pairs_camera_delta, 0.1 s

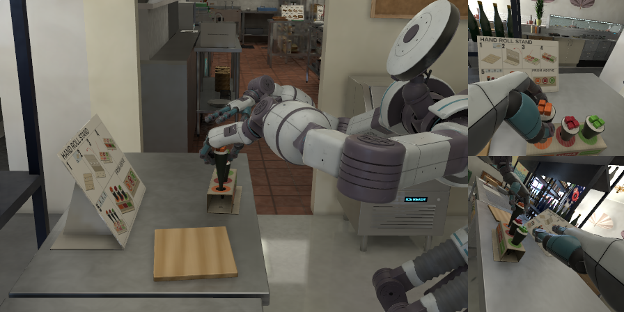R -11 -75 1885, -30 96 -1, -59 -19 -79, 59, tips 89 108 107, 47 180 116, 8 194 121. L -39 1 1550, -11 57 81, 99 2 12, 32, tips 22 -31 153, 30 -84 154, 6 -83 155. Base. Camera 660, 2 -95 -31

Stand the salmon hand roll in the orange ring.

R: position x=+0 y=+0 z=+0 grip=-1 thumb thumb_x=+0 thumb_y=+0 thumb_z=+0 index index_x=+0 index_y=+1 index_z=-1 middle middle_x=+0 middle_y=+0 middle_z=+0 | L: position x=+0 y=+28 z=+11 rotation rx=-0.5 ry=-0.2 rz=+0.4 grip=-14 thumb thumb_x=-1 thumb_y=-8 thumb_z=-1 index index_x=+0 index_y=+3 index_z=-1 middle middle_x=+0 middle_y=+6 middle_z=-2 | base forward=+0 left=+0 turn_left=+0.0
